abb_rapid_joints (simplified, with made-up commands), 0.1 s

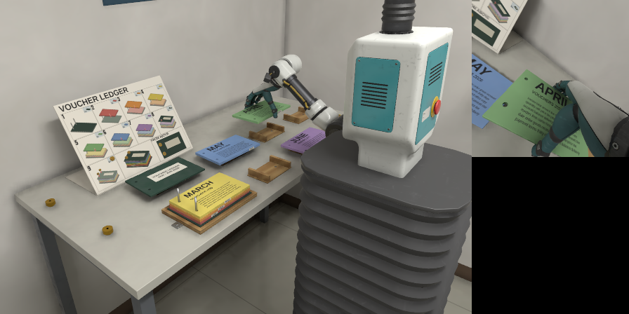R joints 30 8 101 9 -90 2, 570 -269 114, 2 3 -100, 100 0 2, 96, tips 15 -21 118, 21 115 119, 4 114 122, -13 114 118, -27 104 102. Torso joints 333. Base. Camera -297 883 651, 59 -67 -45, -76 -65 -2
MoveAbsJ [30.0,7.9,100.8,8.7,-89.6,2.5], v10, fine, tool0;
g_MoveTo 96.0;
Set_thumb [15.5,-21.3,118.2];
Set_index [21.2,114.7,119.0];
Set_middle [4.2,113.7,121.5];
Set_ring [-12.8,113.8,117.9];
Set_little [-27.5,104.2,102.3];
Set_torso [332.6];
Set_base [0.0,0.0,0.0];

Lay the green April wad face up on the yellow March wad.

MoveAbsJ [30.0,7.5,101.1,8.2,-89.9,2.4], v30, fine, tool0;
Set_thumb [12.4,5.5,124.1];
Set_index [20.6,95.6,125.0];
Set_middle [4.6,101.7,123.5];
Set_ring [-12.4,104.0,120.9];
Set_little [-27.8,105.2,101.6];
Set_base [-3.5,9.3,0.0];
